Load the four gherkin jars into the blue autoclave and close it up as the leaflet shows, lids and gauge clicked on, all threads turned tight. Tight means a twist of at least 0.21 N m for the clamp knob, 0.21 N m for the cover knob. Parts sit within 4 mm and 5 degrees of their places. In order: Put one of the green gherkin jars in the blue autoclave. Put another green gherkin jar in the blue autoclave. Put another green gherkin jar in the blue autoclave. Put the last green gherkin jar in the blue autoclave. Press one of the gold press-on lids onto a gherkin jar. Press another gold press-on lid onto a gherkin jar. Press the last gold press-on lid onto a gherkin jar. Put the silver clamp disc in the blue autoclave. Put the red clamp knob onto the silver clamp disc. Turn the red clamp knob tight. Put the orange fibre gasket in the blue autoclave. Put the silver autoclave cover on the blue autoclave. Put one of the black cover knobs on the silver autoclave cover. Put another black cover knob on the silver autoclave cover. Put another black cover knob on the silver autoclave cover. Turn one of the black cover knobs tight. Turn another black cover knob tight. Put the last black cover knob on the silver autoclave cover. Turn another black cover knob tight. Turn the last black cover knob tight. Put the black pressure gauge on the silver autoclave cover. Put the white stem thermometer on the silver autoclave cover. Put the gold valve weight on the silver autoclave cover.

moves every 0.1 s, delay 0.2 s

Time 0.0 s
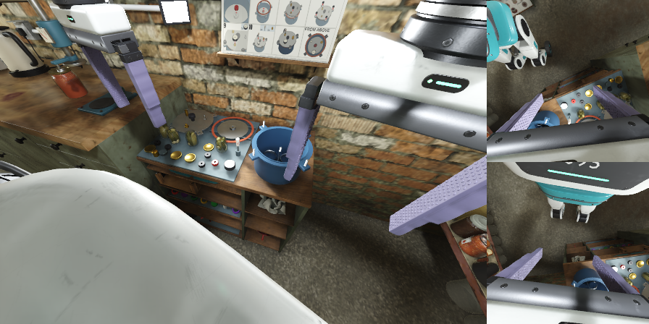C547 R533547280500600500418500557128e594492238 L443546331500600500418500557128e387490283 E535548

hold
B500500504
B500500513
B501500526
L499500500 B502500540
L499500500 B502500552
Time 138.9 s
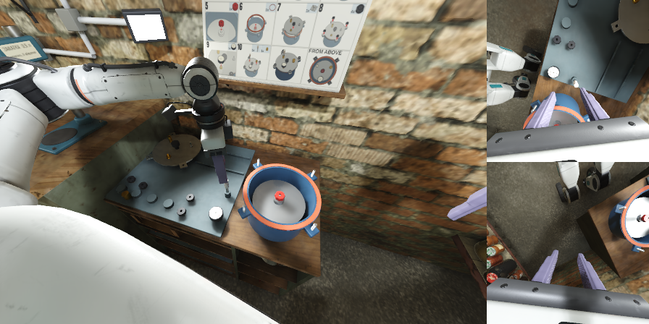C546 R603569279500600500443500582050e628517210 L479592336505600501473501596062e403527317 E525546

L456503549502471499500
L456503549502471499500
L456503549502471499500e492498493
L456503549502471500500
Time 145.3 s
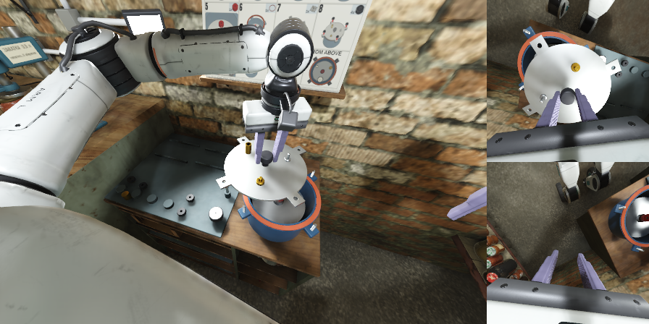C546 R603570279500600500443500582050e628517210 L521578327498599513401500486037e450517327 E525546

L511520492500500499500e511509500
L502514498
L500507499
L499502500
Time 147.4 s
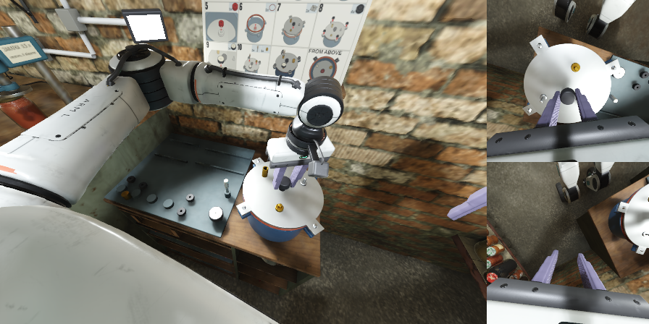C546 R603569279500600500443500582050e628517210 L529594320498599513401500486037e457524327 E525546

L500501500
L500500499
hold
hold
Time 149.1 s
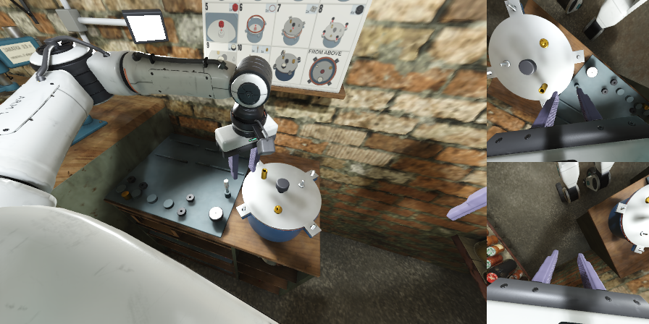C546 R603569279500600500443500582050e628517210 L493589329493599514415502448047e422522325 E525546

L438509515501480502500
L438509515500479502500
L438509515500479502500e457507471
L438509515500480501500e460506468
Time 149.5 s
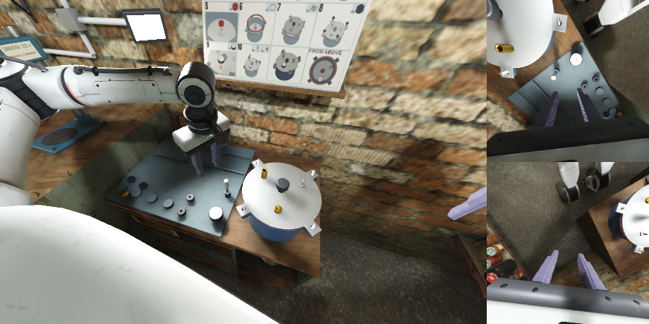C546 R603569279500600500443500582050e628517210 L469593335489599512432501427047e405526318 E525546

L438509515501480501500
L438509514500480502500
L438509515500480502500
L439509515500480502500
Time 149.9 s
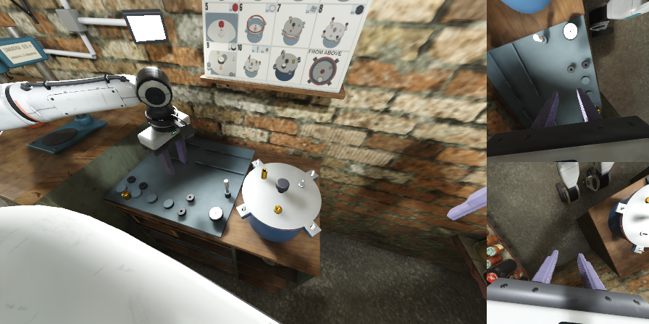C546 R603570279500600500443500582050e628517210 L439598342485599507461501408047e384531301 E525546

L439509514501480502500
L439509514501480501500
L439510515500480501500
L440514514500481502500
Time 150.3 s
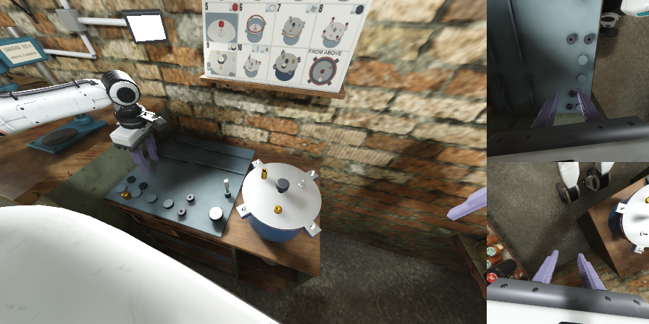C546 R603570279500600500443500582050e628517210 L412602348482598502491500400047e376533289 E525546

L445524513500482502500
L452534511500484501500
L466542509501489501500
L480545506501494501500
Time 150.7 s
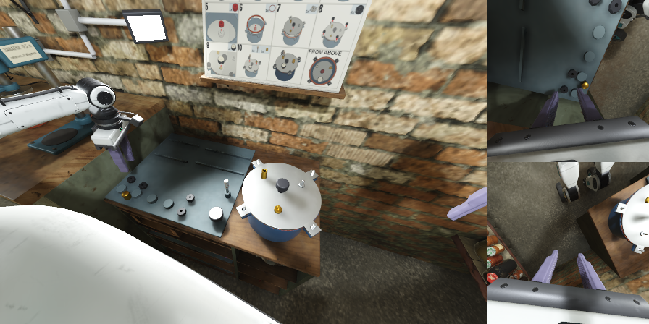C546 R603570279500600500443500582050e628517210 L388612354481598495518499402047e375534287 E525546

L492536503501497501500
L498523501
L500512500
L501506501
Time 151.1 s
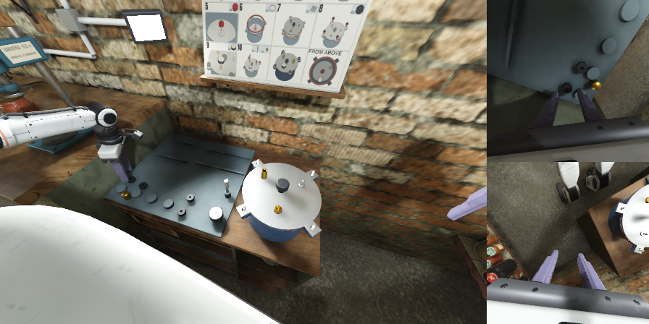C546 R603570279500600500443500582050e628517210 L382626355480598495525500403047e376535290 E525546

L501502501
hold
hold
L501509501
L502517502
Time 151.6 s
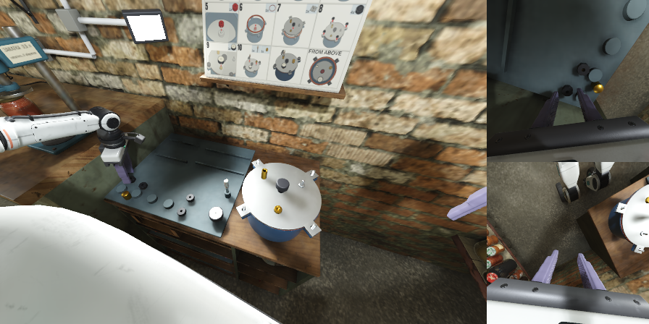C546 R603570279500600500443500582050e628517210 L382628355480598495524500403047e377535291 E525546

L501516501
L501509500
hold
hold
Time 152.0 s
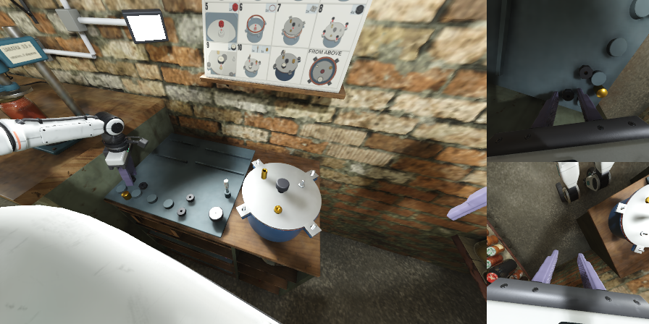C546 R603570279500600500443500582050e628517210 L383634356480598495524500403047e378536293 E525546

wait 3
L499500500
L497500500500500500469
hold
hold
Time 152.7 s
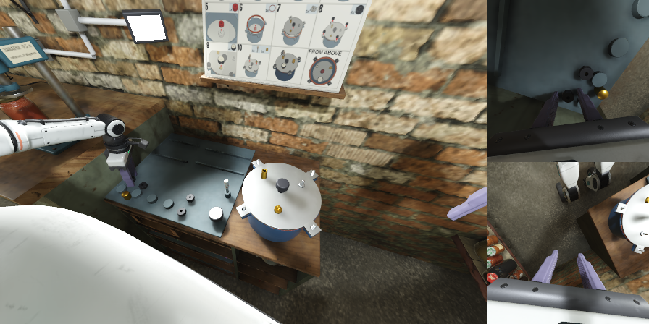C546 R603570279500600500443500582050e628517210 L383634356480598495524500403047e378536293 E525546

hold
hold
hold
L500498500
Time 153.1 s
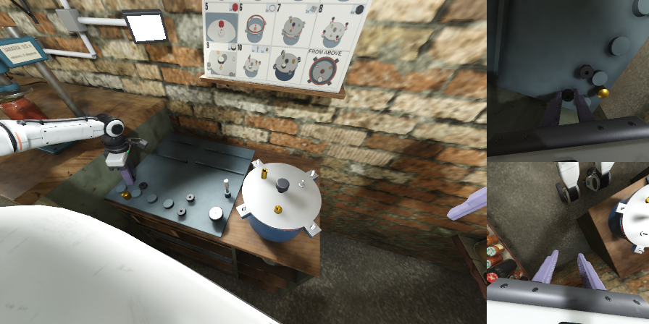C546 R603570279500600500443500582050e628517210 L382634356480598495524500403029e378536293 E525546

L502485499
L506471499500502500500
L522462498499506500500
L539460496499511500500
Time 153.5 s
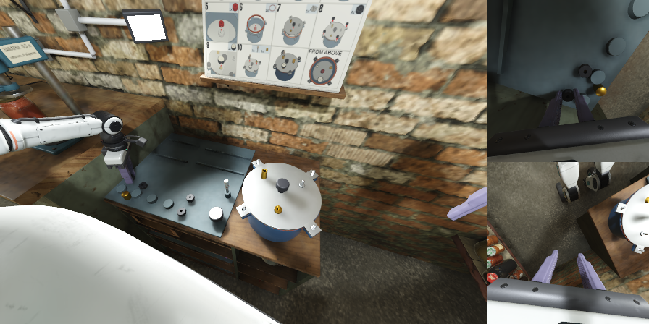C546 R603570279500600500443500582050e628517210 L383628355480598496523501403029e377535291 E525546

L553466495500515500500
L559474493500516500500
L563478493499517500500
L563479494499518500500
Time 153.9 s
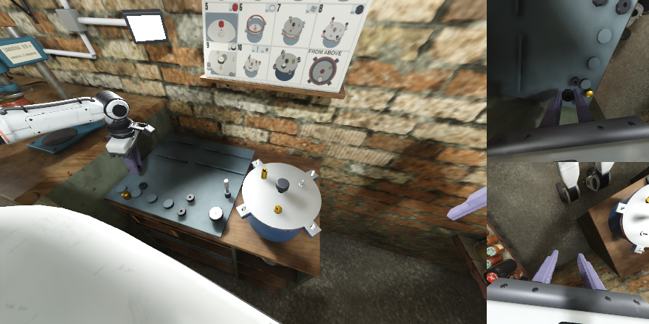C546 R603570279500600500443500582050e628517210 L404613353479598500503501400029e377534291 E525546

L563479494499518500500e518496526
Re500498498 L563479493499517499500e522494528
L563479493499517499500e527494530
L563479493500518500500e532493531
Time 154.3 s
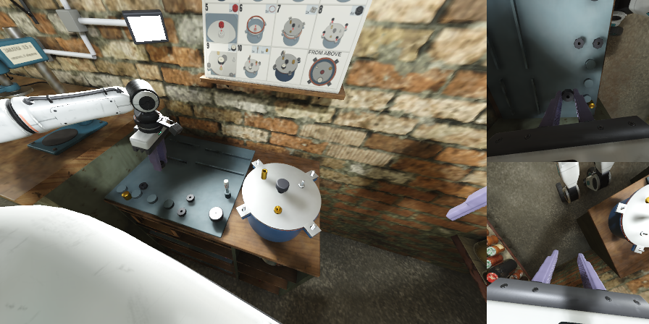C546 R603570279500600500443500582050e628517210 L432604350480598505476500403029e385533302 E525546

L564480493500518500500
L564481493500517499500
L564483493499518499500
L565485493500518499500
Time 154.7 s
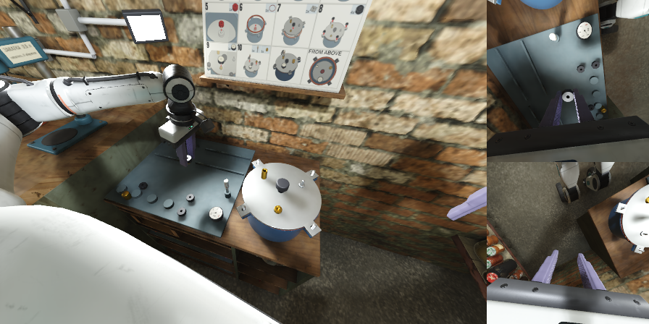C546 R603570279500600500443500582050e628517210 L459595347482598510452500413029e401530316 E525546

L565486493500518500500e550490522
L566488493500518500500e553488518
L566490493500518499500
L566491493500519499500
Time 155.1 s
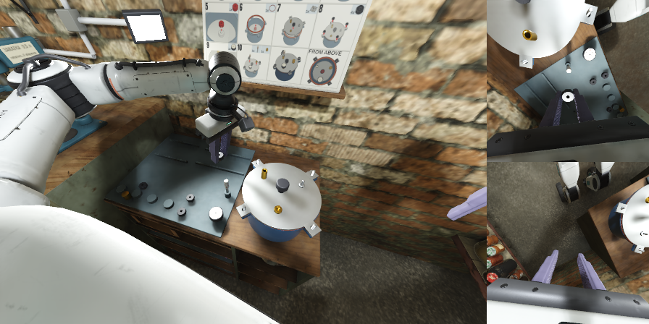C546 R603570279500600500443500582050e628517210 L488589344485598514430499429029e423526326 E525546

L566492493500519499500
L567492492501518499500
L567492493501518499500e557494495
L567492493500519499500e556494490
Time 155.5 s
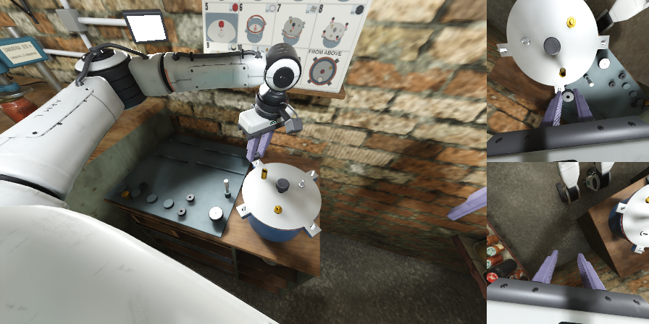C546 R603570279500600500443500582050e628517210 L513586341489598517414499448029e442524328 E525546

L567492493500519499500e555495485
L565495493501518499500e553498481
L555506494501515499500e544504481
L542519496501512499500e533511484
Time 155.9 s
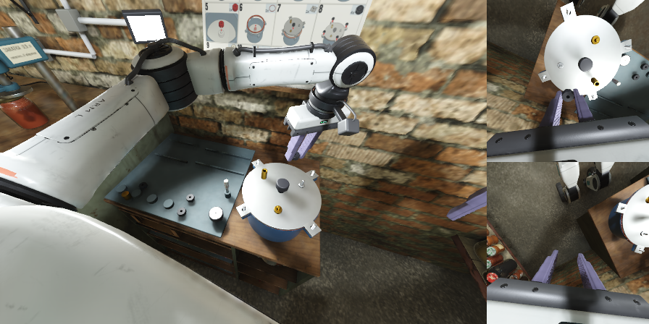C546 R603570279500600500443500582050e628517210 L545582337494598519403499477029e474522322 E525546

L524524499501507499500e518512491
L509521501
L501514502500501499500
L500508501
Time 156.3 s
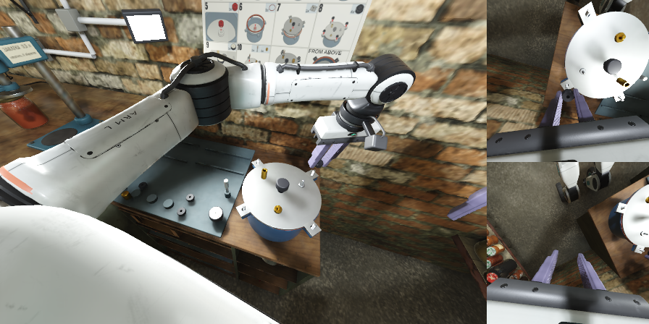C546 R603569279500600500443500582050e628517210 L557589336497598520401499488029e484525317 E525546

hold
hold
L499500500
hold
hold
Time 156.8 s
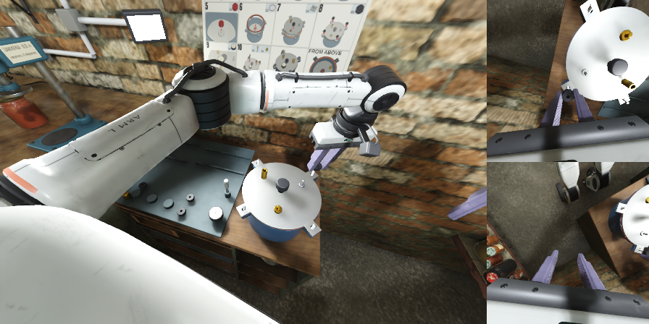C546 R603569279500600500443500582050e628517210 L557592336498598520401500489029e484527317 E525546

L500502500
L499504500501499500500
L499505500
L499505500500500500500
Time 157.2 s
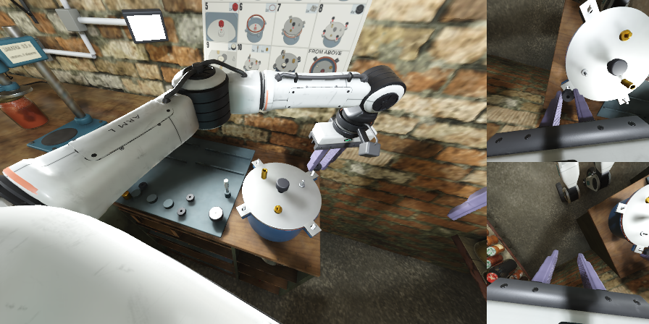C546 R603569279500600500443500582050e628517210 L557593336498598520401500489029e484527317 E525546

L500506500
L500506500
L499508500
L499506501
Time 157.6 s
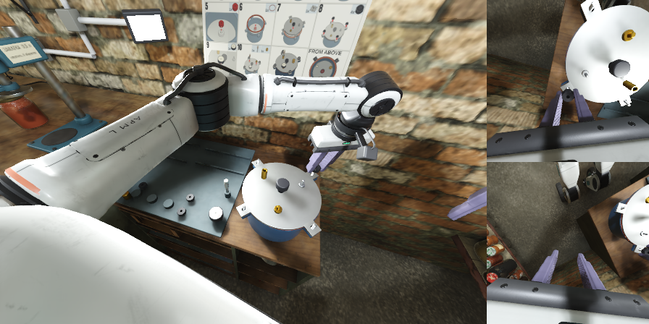C546 R603569279500600500443500582050e628517210 L557595336498598521401500489029e484529317 E525546

L499505501
L499505500
L499504500
hold
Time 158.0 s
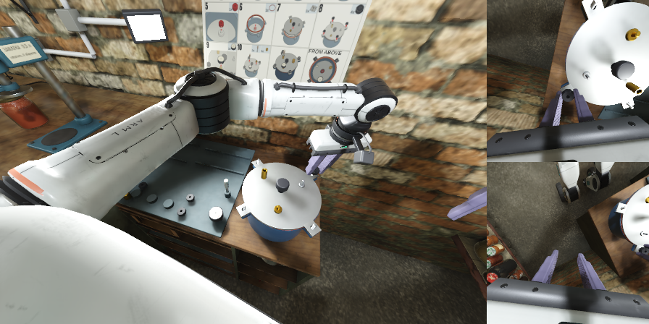C546 R603569279500600500443500582050e628517210 L557597336498598521401501489029e484530318 E525546

hold
L500500500500500500500
hold
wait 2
L500500500500500500511
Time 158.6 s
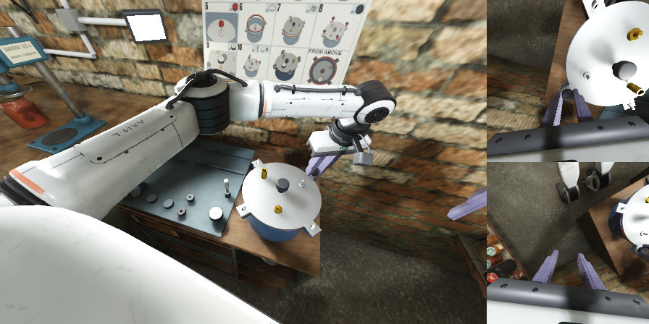C546 R603569279500600500443500582050e628517210 L557598336498598521401501489028e484530317 E525546

hold
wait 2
L499498500
L497487500
L492474499500499500508
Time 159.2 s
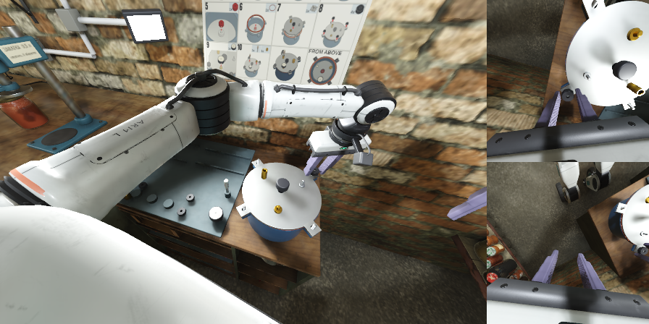C546 R603569279500600500443500582050e628517210 L557598336498598521401500489039e484530318 E525546

L476471498499497500500
L458475498497496500500
L443485499496494500500e445493521
L436493499496493500500e439495518
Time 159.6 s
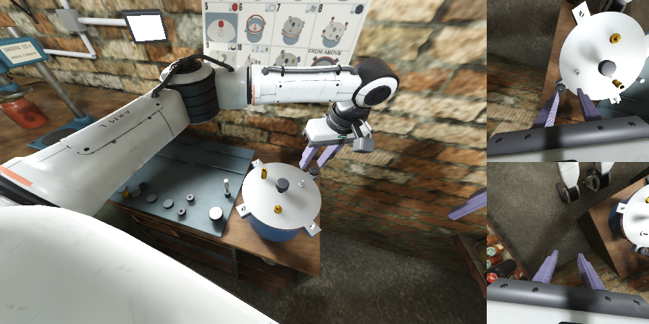C546 R603569279500600500443500582050e628517210 L547587336498598519401501485047e473525322 E525546

L433499498496493500500
L432502497496493500500
L433505498495493500500
L433507498495493500500
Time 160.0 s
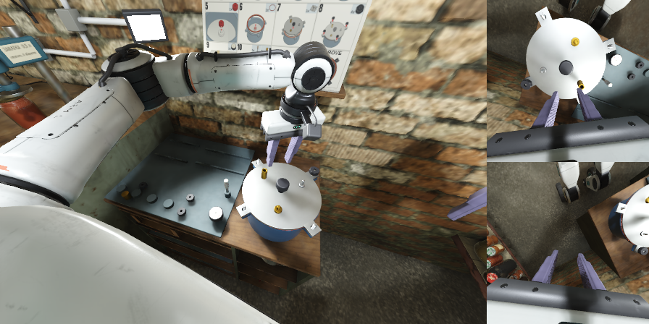C546 R603569279500600500443500582050e628517210 L519585335498599515403501475047e446525328 E525546

L433511497495493500500e434506489
L434513497496493500500
L435516498496493500500
L436518498496493499500
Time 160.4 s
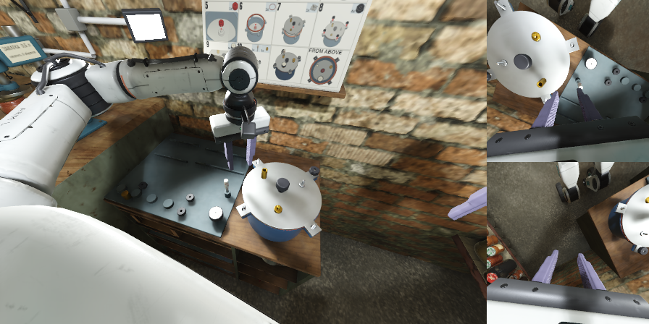C546 R603569279500600500443500582050e628516210 L490589334498600508406501465047e417528324 E525546

L438523498496493499500
L440527498497494500500
L447537499497495500500
L457546499497495499500
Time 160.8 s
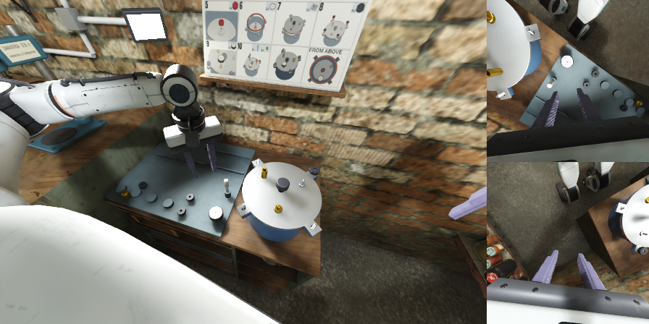C546 R603569279500600500443500582050e628516210 L464598333500600503410501456047e392533309 E525546

L470551499
L483551500500498500500e496505494
L493541500
L498527500
